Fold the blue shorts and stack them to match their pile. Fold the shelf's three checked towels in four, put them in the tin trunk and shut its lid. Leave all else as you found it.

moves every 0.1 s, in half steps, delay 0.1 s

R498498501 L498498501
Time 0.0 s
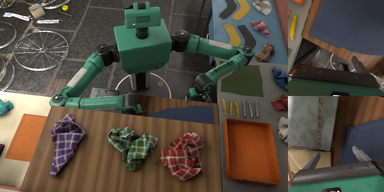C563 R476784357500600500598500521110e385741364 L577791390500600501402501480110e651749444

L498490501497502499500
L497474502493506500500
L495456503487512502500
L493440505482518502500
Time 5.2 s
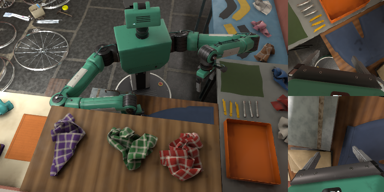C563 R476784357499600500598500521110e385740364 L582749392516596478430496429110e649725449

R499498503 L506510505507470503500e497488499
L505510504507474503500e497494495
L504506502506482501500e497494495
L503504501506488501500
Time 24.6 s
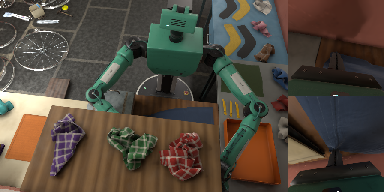C563 R486811287491580441599500485002e424755382 L583805249491579440401500516004e645752353

R501470523491500501500 L506446544491500501500
R502470525491500501500 L508448543491498501500
R502470525491500501500 L507448546493498500500
R504472527492500503500 L508450548493500500500
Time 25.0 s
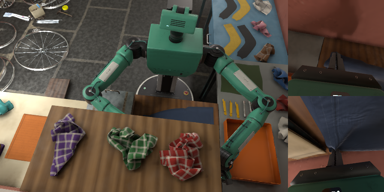C563 R487805292490576435599500485002e420754384 L585795258490576435401500515004e655746358

R502474528492500503500 L507452549491500501500
R501476530491502501500 L508456550491500501500
R503478529491500501500 L507456553491500501500
R503476529491500501500 L507458553491500501500e532484526
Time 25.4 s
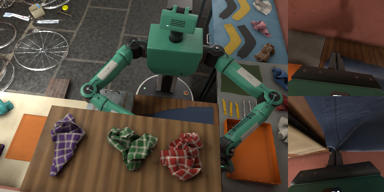C563 R488800297489571431599500484002e417752387 L587786268490571431401500515004e664744364

R503476529493500500500 L506458552491500501500
R503478529493500500500 L508458550493500500500
R501480526494502502500 L507464546493500500500
R501480523494502502500 L505468540493500500500
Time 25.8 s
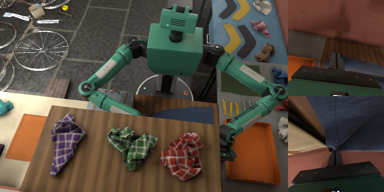C563 R489795303489567427599500485002e415751389 L588777279489567427401500515004e671741370

R501484519494500502500 L504474531496500501500
R499490513 L503482522497500499500
R500496507 L501490512
hold
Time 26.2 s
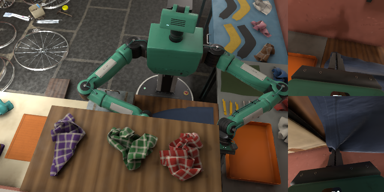C563 R489792306488565425599500485002e413750390 L589773285488565424401501516004e675740374

hold
hold
hold
B498500500
B489500500
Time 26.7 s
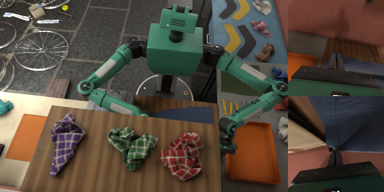C563 R489792306488565425599500485002e413750390 L589772285489565424401501516004e675740374

B475500500
B461500500
B449500500
B442500500
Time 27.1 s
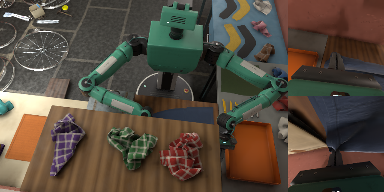C563 R490793315488565425599500485002e415750399 L590773293489565425401501516004e677740384

B440500500
B442499501
B448499501
L499502498500500500500 B455500500
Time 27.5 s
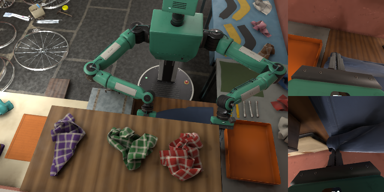C563 R495792341488565425599500485002e419750424 L595772319489564424401501516004e680740408

B468500500
B482500500
hold
hold
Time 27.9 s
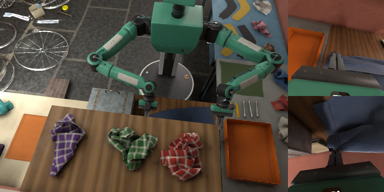C563 R497792356488565425599500485002e421750438 L597772334488564424401500516004e682740423

L500498500
hold
hold
R498496504
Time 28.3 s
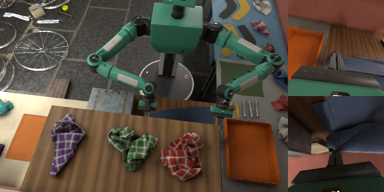C563 R497793355488565425599500485002e421750438 L597773333488564424401500516004e683740423

hold
hold
hold
hold
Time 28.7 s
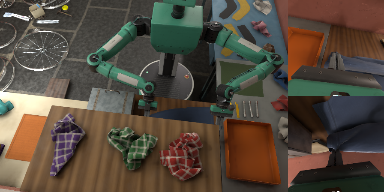C563 R497792355488565425599500485002e421750438 L597772333488564424401500516004e683740423

hold
R499502506 L502504513
R500506510 L502512525
R501510516 L505520540
R502514518 L505526550
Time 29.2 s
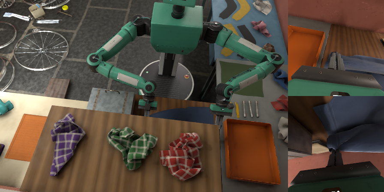C563 R497793356488565425599500485002e421750438 L597774336488564424401500516004e684741424

R502516521 L507530556
R502516521 L507530556
R501518519497500499500 L506532554
R501518519 L506530554e516510520
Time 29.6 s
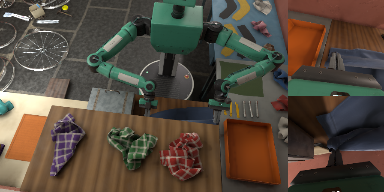C563 R498797360488565425599500485002e420752439 L599781348488564424401500516004e688744429

R501518519500500500500 L507532553e517508522
R501516519 L506532552e516508520
R501518519503500501500 L507536549503500501500
R500518517 L507538549
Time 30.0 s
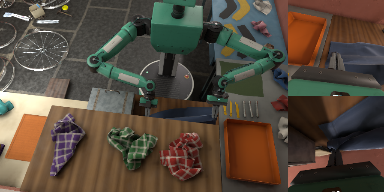C563 R498801363489564424599500485002e420755440 L600789359488564424401500516004e692746434

R500518517502502499500 L507540546
R501520519502502499500 L507542546502500499500
R501520519503500501500 L507542549504500499500
R500518517503500501500 L505542547
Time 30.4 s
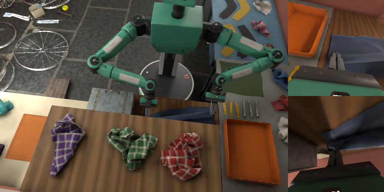C563 R499806367489566426599500485003e419757440 L602798369488566426401500516004e695750439

R500520514504500499500 L506542544503498498500
R499522513 L508544543503500498500
R500520510504502499500 L506542537504500499500
R500516510 L506538530504500499500
